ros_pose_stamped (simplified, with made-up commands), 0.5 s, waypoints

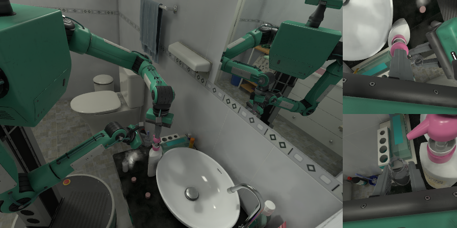R 472 102 179, 65 44 -62, 43 -88 -18, 30. L 514 48 272, -2 -7 -100, -97 26 1, 0. Base. Camera 487 -559 852, 10 80 -60, 99 -3 13
right_pose: {position: {x: 0.4720, y: 0.1016, z: 0.1794}, orientation: {x: -0.885, y: -0.165, z: -0.399, w: 0.174}}
right_gripper: {position: 0.0297}
left_pose: {position: {x: 0.5137, y: 0.0481, z: 0.2718}, orientation: {x: 0.607, y: -0.794, z: 0.020, w: 0.030}}
left_gripper: {position: 0.0000}
base: {forward: 0.0000, left: 0.0000, turn_left: 0.000}

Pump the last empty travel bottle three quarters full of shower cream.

right_pose: {position: {x: 0.4799, y: 0.1022, z: 0.1802}, orientation: {x: -0.876, y: -0.127, z: -0.390, w: 0.253}}
right_gripper: {position: 0.0250}
left_pose: {position: {x: 0.5136, y: 0.0481, z: 0.2721}, orientation: {x: 0.607, y: -0.794, z: 0.020, w: 0.030}}
